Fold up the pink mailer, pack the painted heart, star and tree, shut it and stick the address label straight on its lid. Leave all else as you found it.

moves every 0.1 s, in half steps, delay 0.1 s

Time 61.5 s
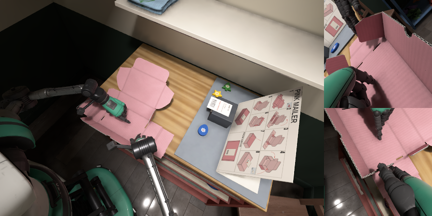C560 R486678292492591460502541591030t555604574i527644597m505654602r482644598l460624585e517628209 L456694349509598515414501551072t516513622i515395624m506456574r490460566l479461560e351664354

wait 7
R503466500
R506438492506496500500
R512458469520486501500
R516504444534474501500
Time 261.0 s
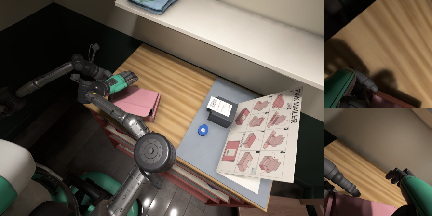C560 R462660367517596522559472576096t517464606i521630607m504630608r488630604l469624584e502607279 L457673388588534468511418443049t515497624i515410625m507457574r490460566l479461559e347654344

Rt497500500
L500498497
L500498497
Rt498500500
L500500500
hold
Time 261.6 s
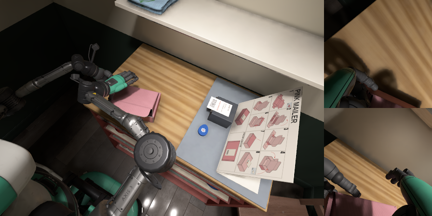C560 R462660367517596522559472576096t514464606i521630607m504630608r488630604l469624584e502607279 L457673388588534468511418443049t515497624i515409625m507457574r490460566l479461559e347654344

R500492497499496501500
R499476493497490503500
R500462492497486503500t500499500
R503458489496488504500t501499500
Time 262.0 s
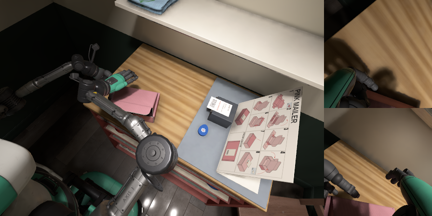C560 R462655366514597521555475580096t514464606i521630607m504630608r488630604l469624584e504606277 L457673388588534468511418443049t515497624i515409625m507457574r490460566l479461559e347654344

R507456490491492505500 L501500499500498500500
R512456492490496507500t501500500 L506498500500492500500
R514458495490500507500e506484486 L508498500500488500500
R517462495490500507500e503484489 L508498500501486499500
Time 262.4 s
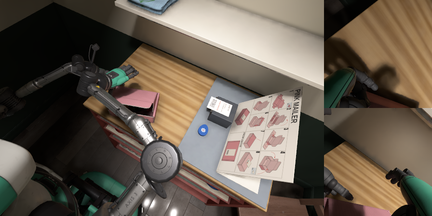C560 R464646364509598515553483583096t515463606i521630607m504630608r488630604l469624584e506603273 L458673388590534472514418444049t515497624i515409625m507457574r490460566l479461559e347654344

R514472495491500505500e503490492 L506500500501490499500
R506486497494500503500e502496496 L503498500500496500500
Re499500501
hold
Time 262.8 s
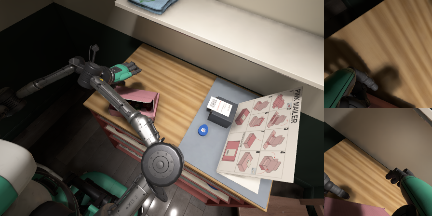C560 R466643363506599510553488584096t515464606i521630607m504630608r488630604l469624584e506602272 L459673388591534476516419444049t515497624i515409625m507457574r490460566l479461559e347655344

R500498500
R500504497500498500500 L496502496500498500500
R502512493499494501500 L490502490
R500520492497492503500 L489502486500498500500
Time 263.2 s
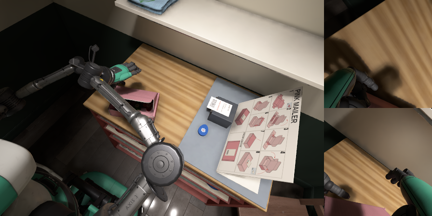C560 R466644363506599510551488585096t515464606i521630607m504630608r488630604l469624584e507603272 L458673388591534477516419444049t515497624i515409625m507457574r490460566l479461559e346655344

R502522490497490503500 L489500486500498500500
R500520494 L493500487
R500514503499496501500 L496500487
R501510507 L497500491e493494501
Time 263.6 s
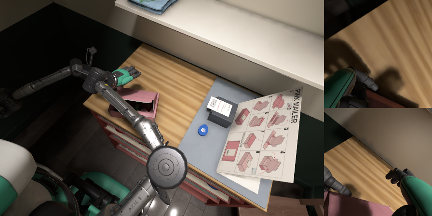C560 R466648362504600508547491588096t515463606i521630607m504630608r488630604l469624584e509605271 L457673385591534478517419445049t515497624i515409625m506456574r490460566l479461559e343655343

R501510507501500499500 L499500496
R501510504 L500500497
R500510500506500497500 L500500497
R499512496507500496500 L500500497
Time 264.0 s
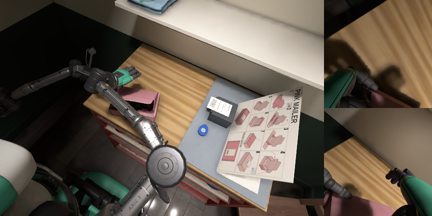C560 R466650362505599510547489588096t515463606i521630607m504630608r488630604l469624584e509606271 L457673384591534478517419445050t515497624i515409625m507456574r490460566l479461559e342654343

R497514491510500493500e506496492 L500500497
R499516490513502493500 L500500497
R499518490514502492500t501501500 L500500497
R499518493513500493500t502501500 L500502497
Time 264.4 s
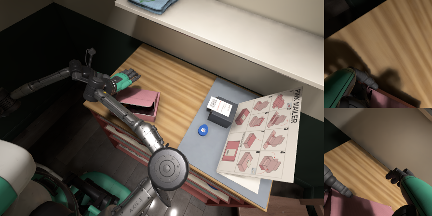C560 R465652360509598518546480586096t513463606i521630607m504630608r488630604l469624584e511606270 L457673384591534478517419444050t515497624i516408625m507456574r490460566l479461559e342654343

R499518496513500493500t503501500 L500502497i498503500
R499518499513502493500t504501501 L499502496
R497518500510502493500 L500502494
R500516503507502496500t506502502 Li497505500
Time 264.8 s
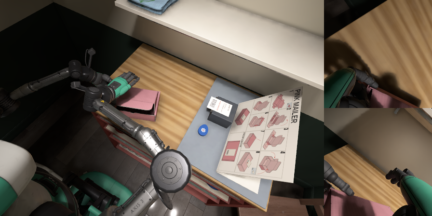C560 R465655359513596525545472585096t512463605i521630607m504630608r488630604l469624584e512607269 L456673383591534478517419444051t515497624i517406625m507456574r490460566l479461559e342654343

R500512506506502497500 Li496506500
R501508507t507502502 Li496507501
Rt508502503 Li496508501
Rt509503503 Li495509501
L500502494i495510500
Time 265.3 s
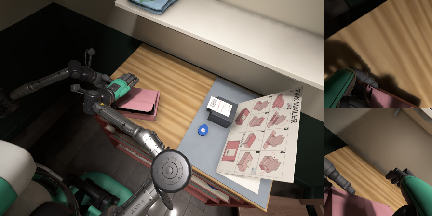C560 R465656358513596526544471585096t512463605i521630607m504630608r488630604l469624584e512607269 L456673383591534479517419443051t515497624i517406625m507456574r490460566l479461559e342654343

R501508510t509503503 L500502492
R501510513t509503503 L500504489i495511500
R501512513 L499504487496500501500i495512500
R502514514t510504503 L499504487i494513500
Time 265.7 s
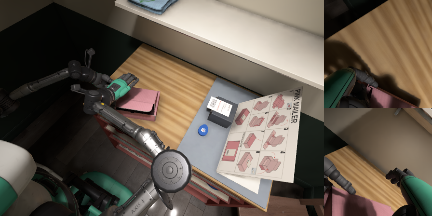C560 R465656359513596525544472585096t514462605i521630607m504630608r488630604l469624584e512607269 L456673383592534479517420443052t515497624i517405625m507456574r490460566l479461559e341654343

R502514514t509504504 Li494514500
Li497510500
Rt502501501 Li499503500
Rt500501500 Li499501500
